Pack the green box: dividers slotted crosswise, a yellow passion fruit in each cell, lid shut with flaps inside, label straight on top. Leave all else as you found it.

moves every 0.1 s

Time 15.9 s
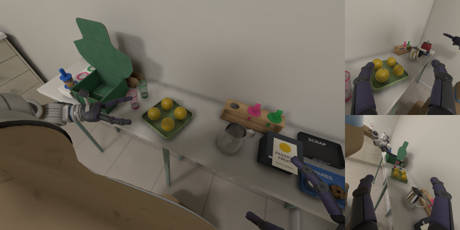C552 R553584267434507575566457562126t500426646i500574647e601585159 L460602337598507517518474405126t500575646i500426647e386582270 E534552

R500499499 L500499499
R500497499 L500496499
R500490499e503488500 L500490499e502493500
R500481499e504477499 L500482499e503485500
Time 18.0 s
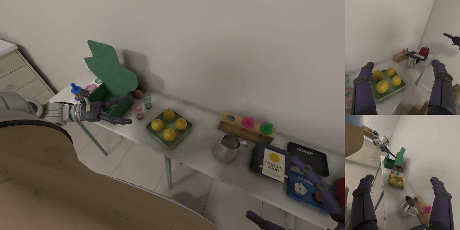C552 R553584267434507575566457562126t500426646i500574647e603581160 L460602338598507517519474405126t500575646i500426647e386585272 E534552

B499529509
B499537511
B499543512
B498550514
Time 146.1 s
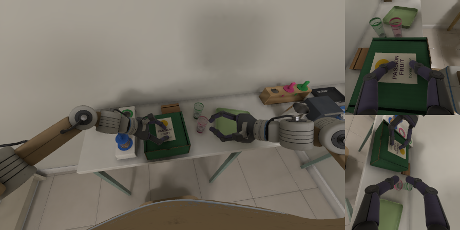C554 R536615323433557547488429569013t500485646i500515646e617590250 L491637329571567522526504404030t500524646i500477646e405584272 E492554

R499498498 L471470493499496501500
L457471489498494500500
L451473488498493500500
L451474489498493501500
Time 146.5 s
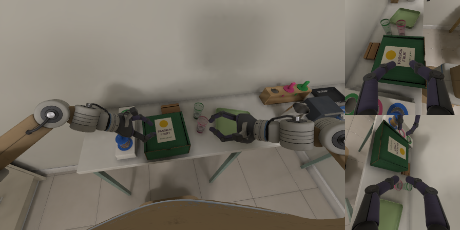C554 R536615322433557547488429569013t500485646i500515646e617590250 L476625325569568526533503406030t500524646i500477646e392581267 E492554

L453475489497493501500
L461479491497494500500e471482485
L469483493498496500500
L480489495499498500500
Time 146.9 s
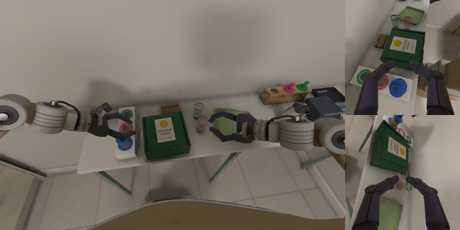C554 R536615323433557547488429569013t500485646i500515646e617590250 L460617322565569530542500409030t500524646i500477646e379574261 E492554

L491494497
hold
L500498499
hold
hold
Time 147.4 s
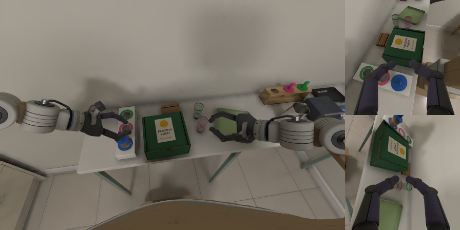C554 R536615323433558547488429569013t500485646i500515646e617590250 L457616322565569530542500409030t500524646i500477646e378573260 E492554

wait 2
R499499499 L500499499
hold
R499499499
hold
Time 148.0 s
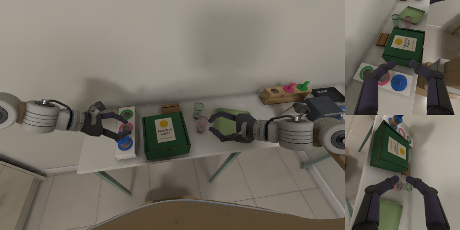C554 R536615323433558547488429569013t500485646i500515646e617590250 L457616322565569530542500409030t500524646i500477646e378573260 E492554

hold
hold
hold
hold
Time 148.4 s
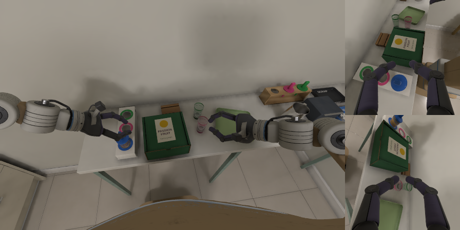C554 R536615323433558547488429569013t500485646i500515646e617590250 L457616322565569530542500409030t500524646i500477646e378573260 E492554

hold
hold
hold
hold
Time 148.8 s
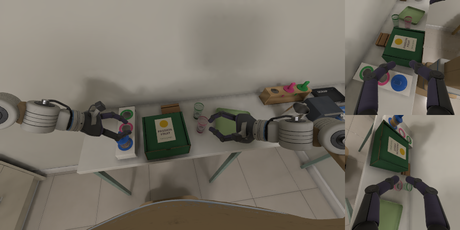C554 R536615323433558547488429569013t500485646i500515646e617590250 L457616322565569530542500409030t500524646i500477646e378573260 E492554

done
